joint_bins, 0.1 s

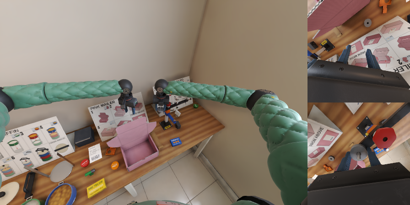R joints 70 38 -85 108 -108 87 77, 714 -94 249, 0 -1 -100, -13 -99 1, 48. L joints 81 43 -97 115 78 -81 52, 676 123 281, 0 0 -100, 37 93 0, 46. Torso joints 861. Base. Camera 149 -5 864, 72 -5 -69, -7 -100 0

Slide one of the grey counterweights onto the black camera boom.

128 128 127 128 128 129 128 153 128 128 128 128 128 128 128 106 128 128 128 128
